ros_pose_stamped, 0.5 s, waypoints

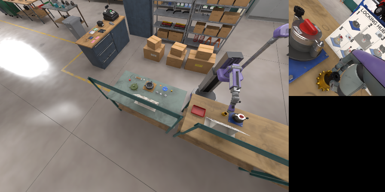R 675 -49 111, 0 1 -100, 100 0 0, 19, tips 14 30 121, 24 63 122, 6 65 123, -8 29 65, -17 31 57. Base. Camera 1361 -1116 1626, -45 -16 -88, -17 98 -9
pose: {position: {x: 0.6752, y: -0.0495, z: 0.1105}, orientation: {x: -0.706, y: -0.709, z: -0.002, w: 0.003}}
gripper: {position: 0.0192}
thumb: {thumb_x: 0.0140, thumb_y: 0.0303, thumb_z: 0.1211}
index: {index_x: 0.0237, index_y: 0.0634, index_z: 0.1223}
middle: {middle_x: 0.0055, middle_y: 0.0654, middle_z: 0.1227}
ring: {ring_x: -0.0080, ring_y: 0.0288, ring_z: 0.0647}
little: {little_x: -0.0168, little_y: 0.0309, little_z: 0.0566}
base: {forward: 0.0000, left: 0.0000, turn_left: 0.000}

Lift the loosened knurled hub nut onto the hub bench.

pose: {position: {x: 0.6374, y: -0.1099, z: 0.0624}, orientation: {x: -0.830, y: -0.558, z: 0.000, w: 0.000}}
gripper: {position: 0.0053}
thumb: {thumb_x: 0.0161, thumb_y: 0.0534, thumb_z: 0.1115}
index: {index_x: 0.0219, index_y: 0.0531, index_z: 0.1195}
middle: {middle_x: 0.0054, middle_y: 0.0506, middle_z: 0.1160}
ring: {ring_x: -0.0083, ring_y: 0.0291, ring_z: 0.0630}
little: {little_x: -0.0159, little_y: 0.0301, little_z: 0.0580}
base: {forward: 0.0003, left: 0.0005, turn_left: 0.000}
